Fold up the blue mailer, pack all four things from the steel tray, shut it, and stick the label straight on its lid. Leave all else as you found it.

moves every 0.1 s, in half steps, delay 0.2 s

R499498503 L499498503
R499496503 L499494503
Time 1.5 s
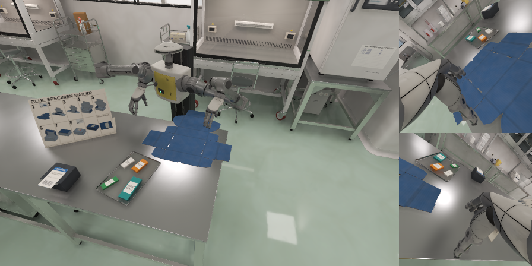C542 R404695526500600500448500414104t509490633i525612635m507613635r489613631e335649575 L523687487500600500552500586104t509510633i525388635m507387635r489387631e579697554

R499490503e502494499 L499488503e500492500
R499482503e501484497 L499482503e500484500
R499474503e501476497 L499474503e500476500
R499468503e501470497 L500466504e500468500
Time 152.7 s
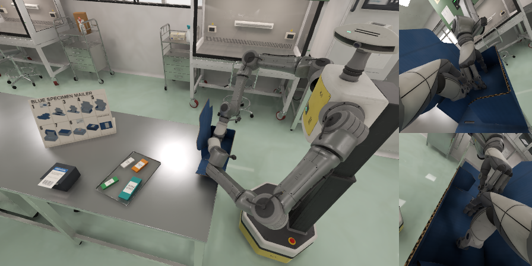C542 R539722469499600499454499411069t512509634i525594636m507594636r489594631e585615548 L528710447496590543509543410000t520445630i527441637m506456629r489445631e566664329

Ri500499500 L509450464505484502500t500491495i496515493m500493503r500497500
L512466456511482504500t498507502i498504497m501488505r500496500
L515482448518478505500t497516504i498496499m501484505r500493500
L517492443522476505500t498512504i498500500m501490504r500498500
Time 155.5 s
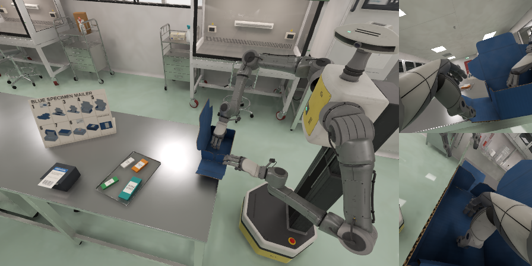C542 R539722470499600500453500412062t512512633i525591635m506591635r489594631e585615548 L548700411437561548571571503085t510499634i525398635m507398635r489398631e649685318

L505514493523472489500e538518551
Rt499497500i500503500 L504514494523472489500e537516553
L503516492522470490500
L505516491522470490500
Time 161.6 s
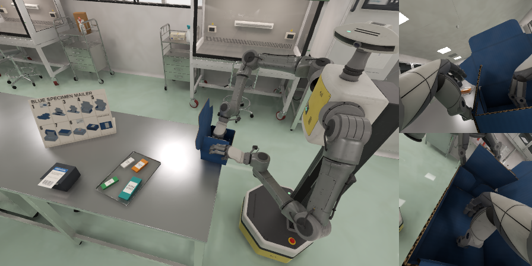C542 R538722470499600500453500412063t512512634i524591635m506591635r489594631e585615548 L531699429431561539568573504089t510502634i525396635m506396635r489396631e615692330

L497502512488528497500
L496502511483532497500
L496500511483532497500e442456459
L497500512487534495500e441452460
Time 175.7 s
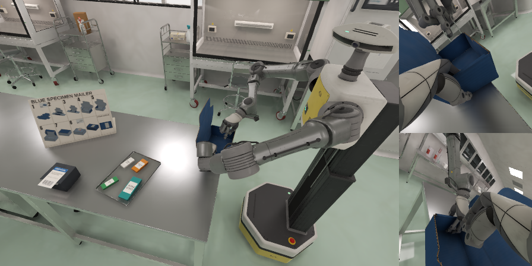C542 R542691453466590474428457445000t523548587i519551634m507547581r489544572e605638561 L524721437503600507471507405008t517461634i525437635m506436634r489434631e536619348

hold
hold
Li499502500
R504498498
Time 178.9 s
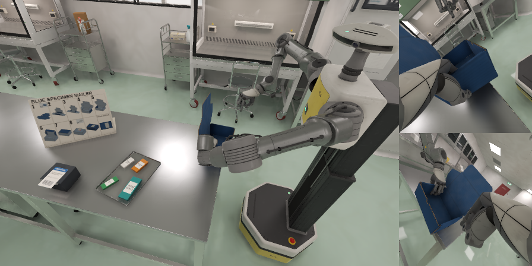C542 R571676502467594490410466473000t523548587i519551634m507547581r489544572e647600584 L524710437503600506471507405003t517457633i526438635m506438635r489437631e536609346

R460498559504504489500 L502460499t503463480
R452496572504506489500e505460496 L502452499t503463480
R456494566503506492500e500466496 L502456499502500499500t503463479
R474496539502504495500 L502474499t503463479
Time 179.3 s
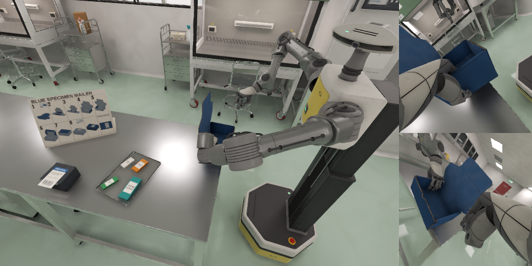C542 R567676509471595492408470473000t523548587i519551634m507547581r489544572e649596584 L524705437503600506471507405003t517457633i526438635m506438635r489437631e536606345

Lt503463479
Lt503463479
Lt503463479i495527485
L504496498t503463479
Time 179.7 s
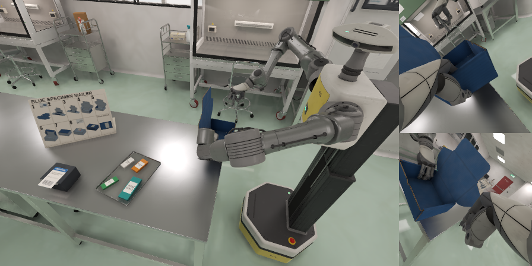C542 R560676518475597493406475476000t523548587i519551634m507547581r489544572e649591584 L524700437503600507471507405003t517457633i526438635m506438635r489437631e536602344

Lt503464479
Lt503464480i496528485 B500501499
Lt503464480 B499505497
Lt503464480 B498511495
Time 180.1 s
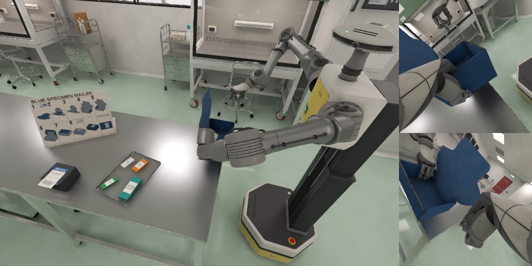C542 R560676518475597494406474476000t523548587i519551634m507547581r489544572e649591584 L525700437503600507471507405003t517457633i524438635m506438635r489438630e536601344

Lt503464480 B497517492
Lt502464480m500514492 B495522490
Lt502464480 B494527487
L501498497t502464480 B494532485
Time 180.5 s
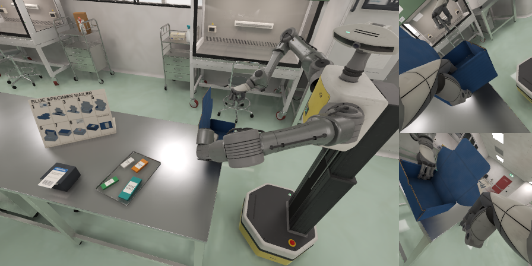C542 R561676516475597494406474477000t523548587i519551634m507547581r489544572e651591579 L524700435503600506469507405003t517457633i525438635m506438635r489437630e535601342

Lt502464480 B494537483
R499498498 Lt502464480 B492541480
Lt502464480 B491546478
Lt502464480 B491550477
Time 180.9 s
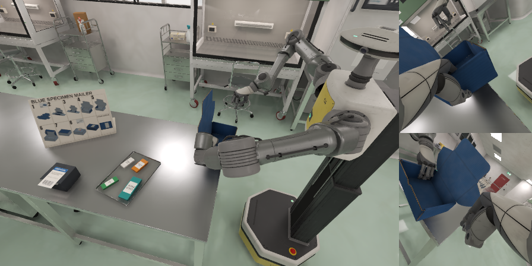C542 R564676506475597495405474481000t523548587i519551634m507547581r489544572e656591566 L523700427503600506465507407003t517457633i525438635m507438635r489437630e529602334

Lt502464480 B491554475
Lt502464480 B490557473
Lt502464480 B489560471
Lt502464481 B489564470
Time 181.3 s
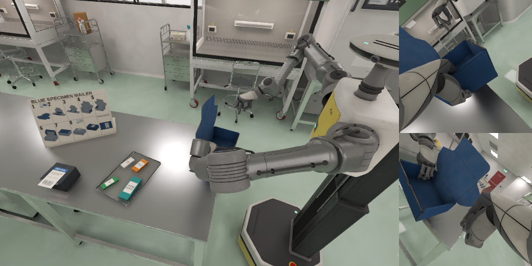C542 R567676492474597497404474488000t523548587i519551634m507547581r489544572e664591544 L521700416504600506458507409003t517457633i525438635m507438635r489437630e520602322

Lt502464481 B488567469
Lt502464481 B488568468
Lt502464481 B488570467
Lt502464480 B488571466
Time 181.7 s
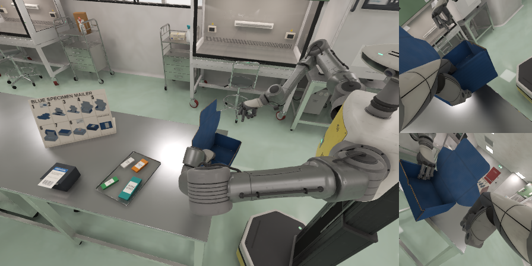C542 R570676473474597499403474497000t523548587i519551634m507547581r489544572e671591516 L516700401504600506450507414003t517457633i525438635m507438635r489437630e507602308

Lt502464481 B488572466
Lt502464481 B487573466
Lt502464481 B487573466
Lt502464481 B488572466
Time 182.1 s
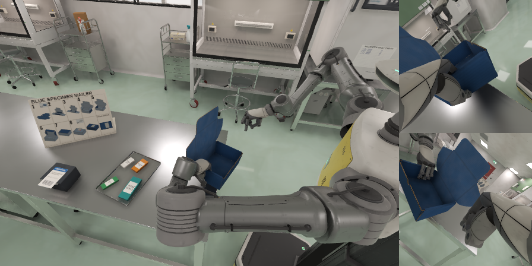C542 R570676451474597502404474507000t523548587i519551634m507547581r489544572e675591484 L510700385505600505442507419003t517457633i525438635m507438635r489437630e492602294

Lt502464481i495528485 B488571466
Lt502465481 B488570467
Lt501465481 B488569467
Lt501465481 B488567468
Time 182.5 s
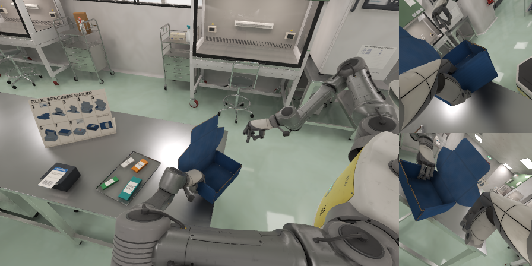C542 R568676428475597505405474517000t523548587i519551634m507547581r489544572e676591451 L502700369506600505434507426003t517457633i525438635m507438635r489437630e474602281

Lt501465481 B489565470
Lt501465481 B489562471
Lt501465481 B490558472
Lt501465481 B490555474
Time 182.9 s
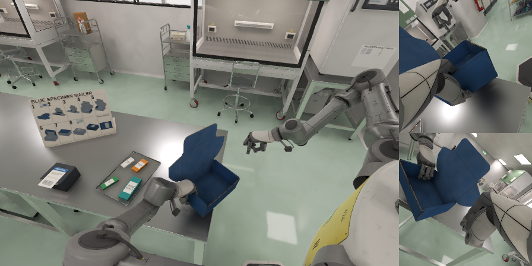C542 R565676408475597507407474526000t523548587i519551634m507547581r489544572e674591420 L493700356506600504427507432003t517457633i525438635m507438635r489437630e456602270

Lt501465481 B491551476
Lt501465481 B491547478
Lt501465482 B492543480
Lt501465482 B493538482
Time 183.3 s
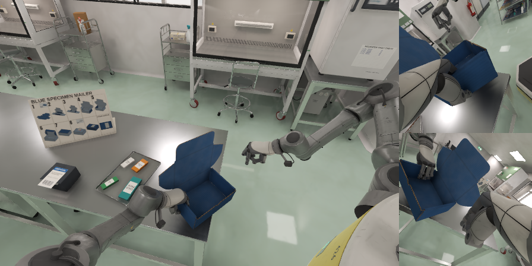C542 R560676392476597509409474534000t523548587i519551634m507547581r489544572e671591394 L484700345506600504421507439003t517457633i525438635m507438635r489437630e441602263

Lt501465482 B494533484
Lt501465482 B494528487
Lt501465482 B495523489
Lt501465482 B497518491
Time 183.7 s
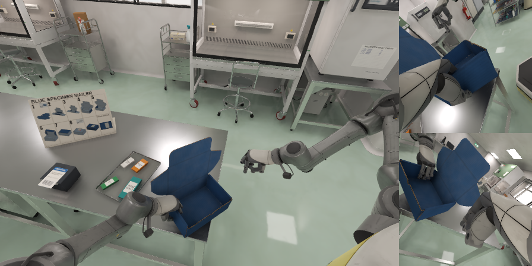C542 R556676380477597510411474539000t523548587i519551634m507547581r489544572e667591377 L478700338507600503418507443003t517457633i525438635m507438635r489437630e430602258

Lt501465482 B498513494
Lt501465482 B498507497
Lt501465482 B500504498
Lt501465482m499515492 B501506494
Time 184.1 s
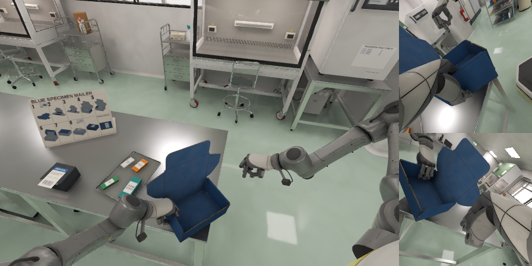C542 R554676375477597511412474541000t523548587i519551634m507547581r489544572e664591369 L475700335507600503417507445003t517457633i525438635m507438635r489437630e425602257

Lt501465482 B503513487
Lt501465482 B505521480
Lt501465482 B506529473
Lt501465482 B508536466
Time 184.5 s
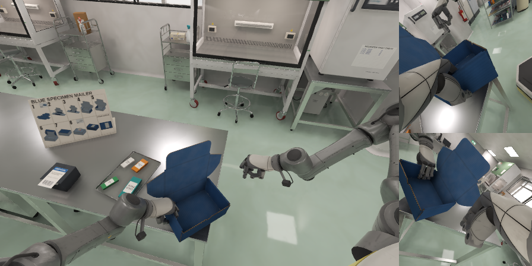C542 R555676374477597511413474543000t523548587i519551634m507547581r489544572e664591365 L475700336506600503415507447003t517457633i525439635m508438635r489437630e422602258

Lt501465482 B510542459
Lt501465482 B511548453
Lt501465482 B513554448
Lt501465482 B514559444
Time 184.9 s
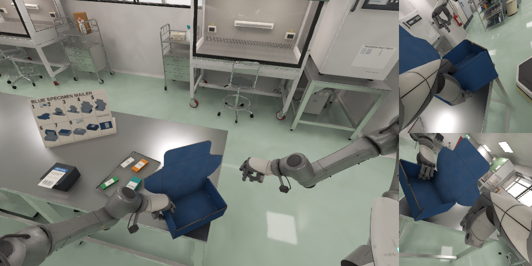C542 R553676370478597514418474551000t523548587i519551634m507547581r489544572e662591351 L470700340507600502411507456003t517458633i525439635m508438635r489437630e410602268

Lt501465482 B515562441
Lt501465482 B516565438
Lt501465482i495528484m497515491 B517567435
Lt501465482 B518568434
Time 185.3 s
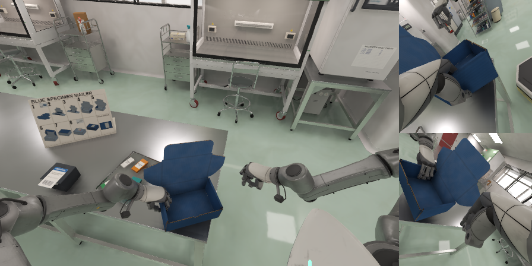C542 R552676364481597517428474564000t523548587i519551634m507547581r489544572e655591326 L464700349507600501404507472003t517458633i525439635m508438635r489437630e393602288

Lt501465482 B518568434
Lt501465482 B517568435
Lt501465482m500514492r500504499 B516566436
L500498496502500499500t501465482 B516563439
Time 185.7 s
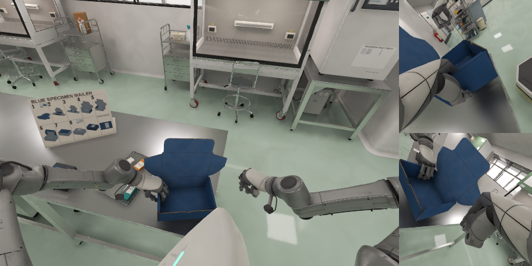C542 R548676358485597521442474578000t523548587i519551634m507547581r489544572e642591300 L459700360507600500401507491003t517458633i525439635m506439634r489438630e378602315

Lt501465482 B515560442
Lt501465482m498515492r500505498 B513556447
Lt501465482 B512550452
L501496497t501465482 B511545457
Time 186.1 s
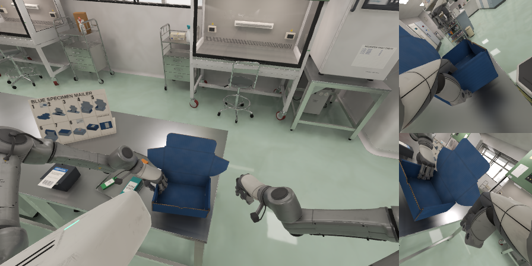C542 R543676352489597523458474587000t523548587i519551634m507547581r489544572e625591278 L457700371507600499401507510003t517458633i525439635m508439634r489437631e368602342

Lt501465482 B509539463
Lt501465482 B507532469
Lt501465482 B505524476
Lt501465482 B503517484
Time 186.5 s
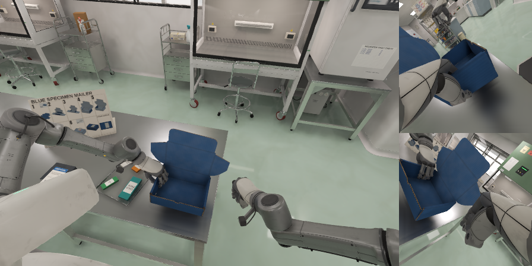C542 R539676349492597524470474592000t523548587i519551634m507547581r489544572e611591265 L456700380507600498403507523003t517458633i525439635m507439635r489438631e364602362

Lt501465482 B502509491
Lt501465482
Lt501465482
Lt501465482
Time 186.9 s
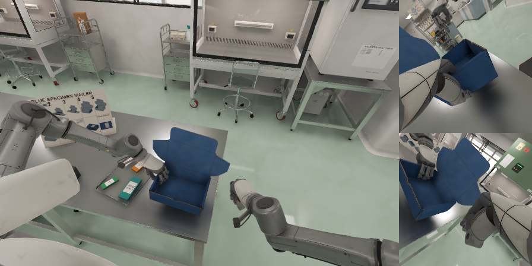C542 R538676348494597525475474593000t523548587i519551634m507547581r489544572e604591260 L456700383507600497404508528003t517458633i525439635m507439635r489438631e364602370

Lt501465482
Lt501465482
Lt501465482
Lt501465482
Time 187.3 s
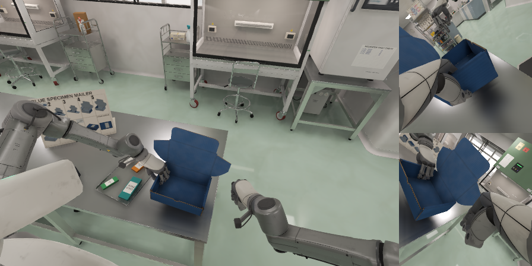C542 R539676348493597525475474593000t523548587i519551634m507547581r489544572e605591259 L457700383507600497404507528003t517458633i525439635m507439635r489438631e364602370

Lt501465482
Lt501465482
Lt501465482
L501508520t501465482
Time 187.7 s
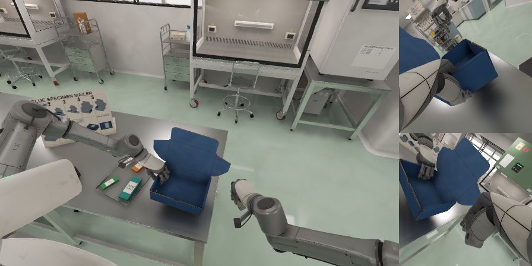C542 R538676348493597525475474593000t523548587i519551634m507547581r489544572e605591260 L457700383507600497404507528003t517458633i525439635m507439635r489438631e364602370

L504528558t501465482
L505544580t501465482
L505552575t501465482
L504552549t501465482
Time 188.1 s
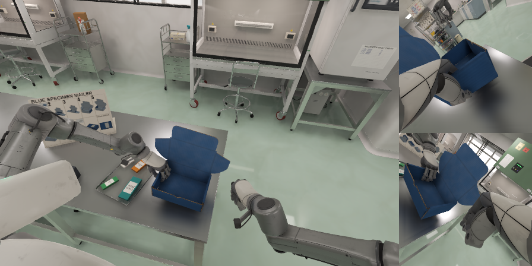C542 R538676348493597525475474593000t523548587i519551634m507547581r489544572e605591260 L457704391507600497404507529003t517458633i525439635m507439634r489438631e366605371

L501550520t501465482
L498546501t501465481
L498540496t501465481
L499530498t501464482
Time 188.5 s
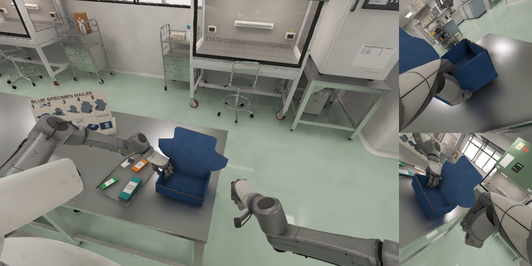C542 R538676348493597525475474593000t523548587i519551634m507547581r489544572e605591260 L458716401507600497404508528003t517458633i525439635m507439634r489438630e373617372

Lt501464481
L499500498t501463481i495527485
Lt501463480m499513492
Lt501463480
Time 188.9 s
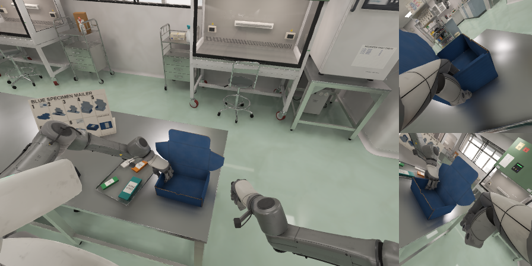C542 R538676348493597525475474593000t523548587i519551634m507547581r489544572e605591260 L458721401507600497404508528003t517459633i525440634m507440634r489439630e375623372

Lt501463480
Lt501463480
L497498499t501463481
Lt501463481
L497498499t501463480
Lt501463480
Lt501463480
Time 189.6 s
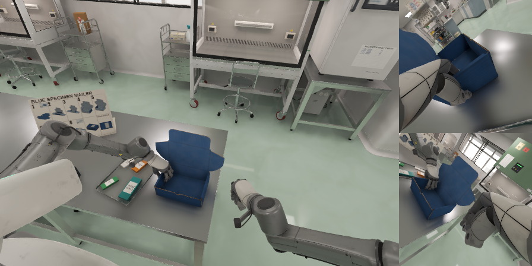C542 R538676348493597525475474593000t523548587i519551634m507547581r489544572e605591260 L458721401507600497404508528003t517459633i525440634m507440634r489439630e374622372

Lt500471487i496520490m498510495r500503499
Lt500490496i499507497m499504498r500501500
Lt500501500i499500500m501500500r500499500
Li499499500m501499500
Li500499500r500499500
Lt500499500i500499500m500499500r500499500
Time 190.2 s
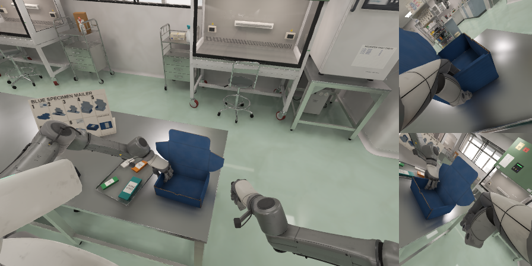C542 R538676348493597525475474593000t523548587i519551634m507547581r489544572e605591260 L458721401507600497404508528005t517461634i526440634m507439634r489438630e374622372

Lt500501500i500497500m500497500r500497500
Lt499507500i500492500m500492500r500493500
Lt498512499i500489500m500490500r500489501
Lt498512500i500488501m499488501r500488501
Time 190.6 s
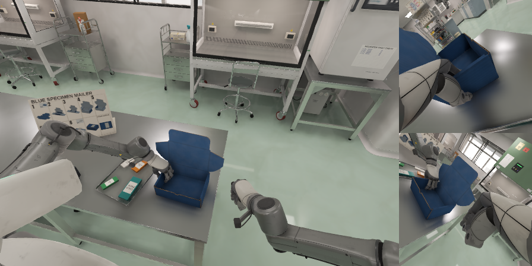C542 R538676348493597525475474593000t523548587i519551634m507547581r489544572e605591260 L458721401507600497404508528011t516463634i525436635m507436634r489435630e374623372

Lt499509500i500490501m499491501r500490501
Li499495500r500495500
hold
hold
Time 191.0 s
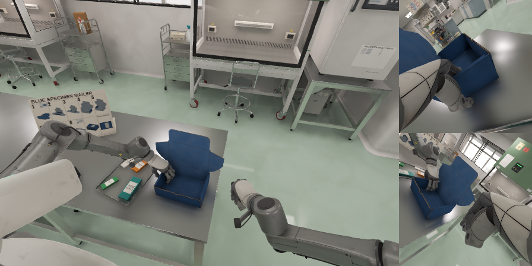C542 R538676348493597525475474593000t523548587i519551634m507547581r489544572e605591260 L458721401507600497404508528038t514476634i525422636m507422635r489421632e374623372

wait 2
L498466496501496502500
L499434494501494502500t500502500i500498500m500498500r500498500
L497422490502494499500
L496424487m500498500
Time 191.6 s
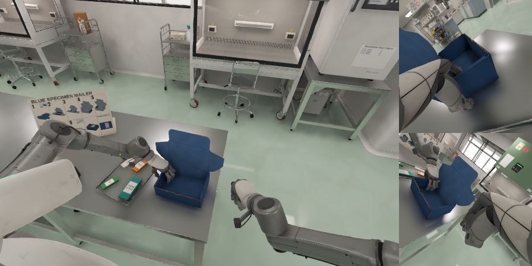C542 R538676348493597525475474593000t523548587i519551634m507547581r489544572e605591260 L458718401507600498404507527040t514477634i524421635m506421635r489421631e373620372

L497424488t499504500i500497500m500496500r500496500
L497430490498500501500m500497500
L497456495
L498484496
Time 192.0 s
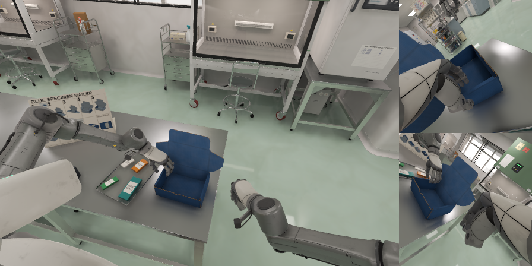C542 R538676348493597525475474593000t523548587i519551634m507547581r489544572e605591259 L458702398507600499403507525045t514480634i524419635m507418635r489418631e368606372

hold
hold
R474512528497512499500
R450526557496524500500
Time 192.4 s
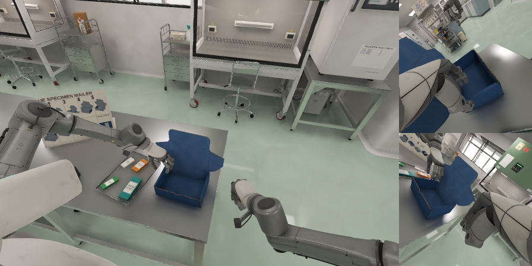C542 R538676348493597525475474593000t523548587i519551634m507547581r489544572e605591260 L458696398507600498403507524049t513482634i524417635m507417635r489416631e368602371

R439534572495530498500
R437532572495530498500e452534641
R438530570496530497500e443532634
R439530567496530497500e432534626
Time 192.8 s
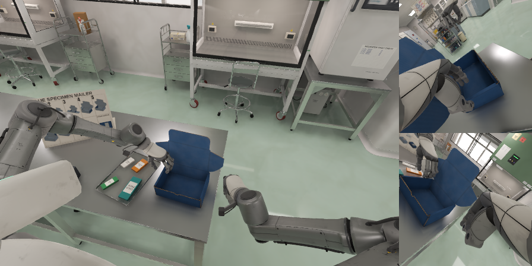C542 R531681358496597522489477597000t523548587i519551634m507547581r489544572e601596279 L458696398506600498403507524049t513482634i524417635m507417635r489416631e368602371

R440530569497530499500e425534616
R444530567497528499500e423536604
R458536547497520499500e439538572
R476540525499512498500e460538541
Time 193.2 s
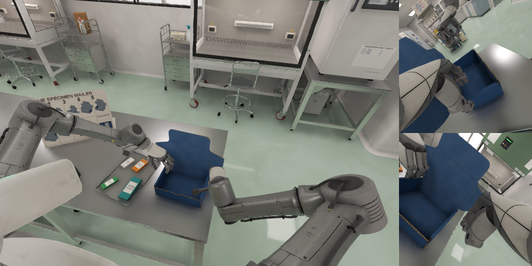C542 R518688374501598519510481598000t523548587i519551634m507547581r489544572e587603305 L458696398507600498403507524049t513482634i524417635m507417635r489416631e368602371

R491532509e480530518
R497520499e489518510
R500512496
hold
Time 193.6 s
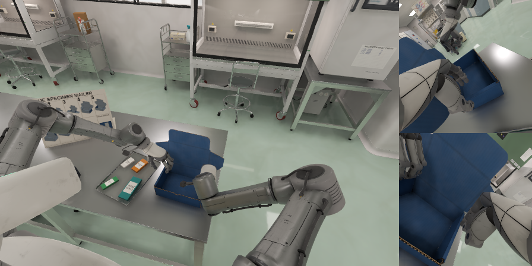C542 R512696381504599517520483596000t523548587i519551634m507547581r489544572e578610316 L457696398507600498403507524049t513482634i524417635m507417635r489416631e368601371

hold
hold
R499514498
R500528500
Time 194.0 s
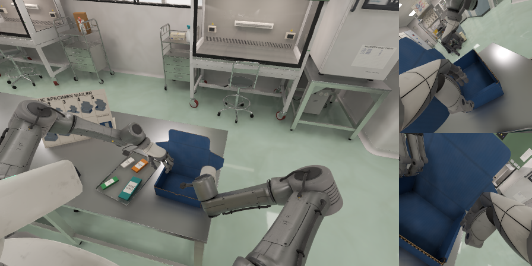C542 R512698381504598517520482596000t523548587i519551634m507547581r489544572e577611316 L457696398507600498403507524049t513482634i524417635m507417635r489416631e367602371

R500530500
R499524498
R500526496
R501534497i499502501
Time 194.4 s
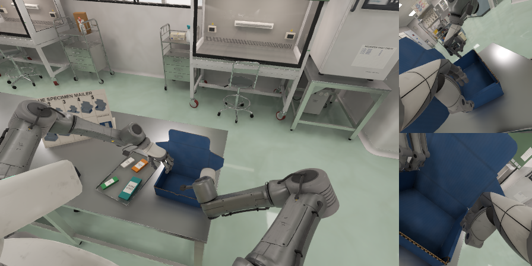C542 R512702381504598517520482596000t523548587i519550634m507547581r489544572e577615316 L457696398507600498403507524049t513482634i524417635m507417635r489416631e368602371

R503534496
Ri499503501
Ri499503501
Ri499504501
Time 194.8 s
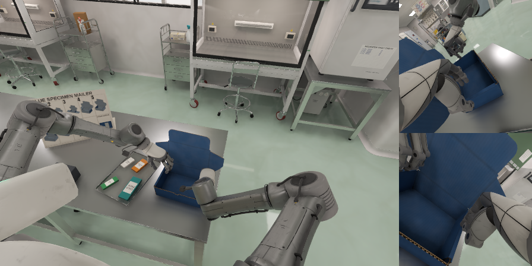C542 R512703381504598519520480596000t523548587i519550634m507547581r489544572e577617316 L457696397507600498403507524049t513482634i524417635m507417635r489416631e368602371

R502530495e490508507
R502516495
R502500495i499503501
R503486496i499503501
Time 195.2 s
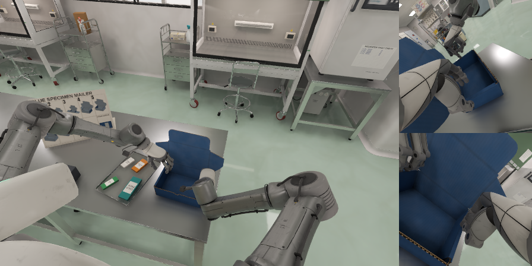C542 R512703381504598519520481596000t522547587i519549634m507547581r489544572e576616316 L457696398507600498403507524049t513482634i524417635m507417635r489416631e368602371

R501474497i499505502
R500470496i499503501
R497480495i500501500
Ri500498499
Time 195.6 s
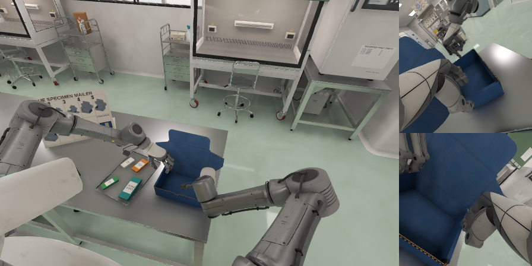C542 R512700382504598517520482596000t522548587i519552635m507547581r489544572e577613316 L458697398507600498403507524049t513482634i524417635m507417635r489416631e368602371

hold
Ri500498500
R501498497i500500501
hold
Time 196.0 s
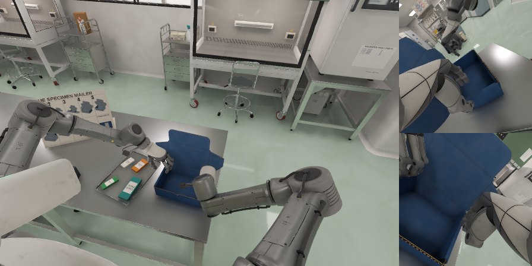C542 R512698381504598517520482596000t523548587i519552634m507547581r489544572e577612316 L457696398507600498403507524049t513482634i524417635m507417635r489416631e368602371

hold
hold
R502498499
hold
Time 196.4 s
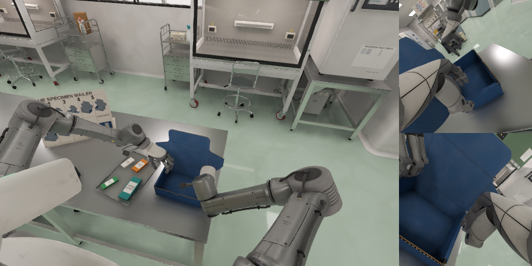C542 R512698381504598517520482596000t523548587i519551634m507547581r489544572e577612316 L457696398507600498403507524049t513482634i524417635m507417635r489416631e368602371

hold
hold
R526480463503490501500e534480466 L467494491500502500500t499503500i500496500m500497500r500497500
R554462432506480499500e567464428 L433492486500506500500t500501500i500498500m500498500r500499500
R558460423508478498500e573466412 L413494475504508500500t499504500i500495500m500496500r500496500
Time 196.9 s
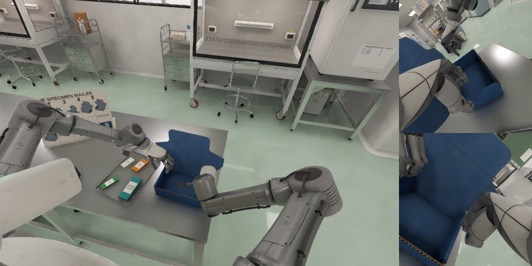C542 R512698381504598517520482596000t523548587i519551634m507547581r489544572e577612316 L457696398507600498403507524049t513482634i524417635m507417635r489416631e368602371

R554468427506478499500e565472409 L406500470504508500500t500501500i500499500m500499500r500499500
R550474434504480500500e559478405 L399506471505508502500t499504500i500496500m500496500r500496500
R546478440503482501500e547478409 L396508473505508502500t500501500i500499500m500499500r500499500
R545484441503484501500e541480409 L398510472505508502500t499504500i500496500m500496500r500496500
